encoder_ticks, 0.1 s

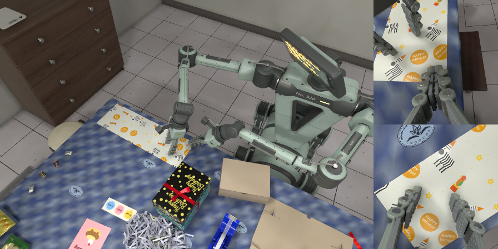R joints 80 85 -76 114 -104 91 76, 474 -465 22, 17 -20 -97, -74 -67 0, 50. L joints 86 -12 -93 86 -111 47 25, 408 -386 21, 11 -68 -72, -99 -16 0, 0. Torso joints 219. Camera 974 -117 972, -54 -28 -79, -47 88 1
2959,3020,1182,3347,868,3079,2913,50,3026,1907,990,3032,783,2578,2338,0,219

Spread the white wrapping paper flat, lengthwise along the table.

2956,3022,1179,3346,867,3072,2911,50,3026,1906,990,3030,785,2578,2336,0,219
